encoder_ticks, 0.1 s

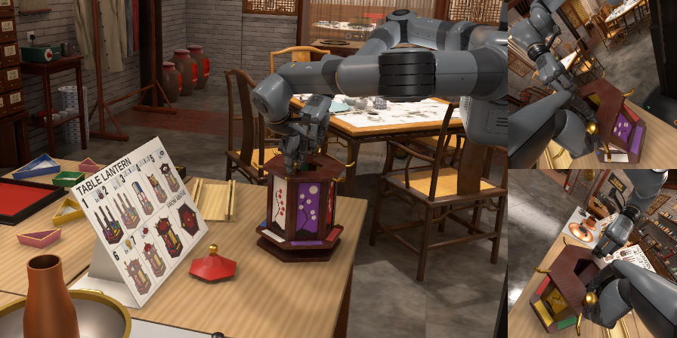R joints 80 65 -88 124 80 -37 10, 494 -18 261, -1 -1 -100, 36 93 -1, 18, tips 16 30 123, 25 65 124, 6 63 123, -13 42 57. L joints 74 70 -77 103 127 -62 -69, 521 154 253, 0 0 -100, 24 97 0, 16, tips 17 -31 123, 25 -64 125, 6 -63 124, -13 -42 57. Torso joints 791. Base. Camera 287 1460 712, 23 -91 -33, -97 -26 3
2962,2787,1046,3460,2955,1631,2164,18,16,30,123,25,65,124,6,63,123,-13,42,57,2890,2850,1168,3217,3493,1348,1267,16,17,-31,123,25,-64,125,6,-63,124,-13,-42,57,791,0,0,2048

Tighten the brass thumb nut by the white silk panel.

2874,2782,1089,3521,2642,1523,2581,2,20,52,115,24,52,120,6,54,120,-13,43,57,2895,2766,1198,3118,3512,1166,1066,2,17,-34,121,25,-59,123,6,-62,123,-13,-42,59,790,0,0,2048
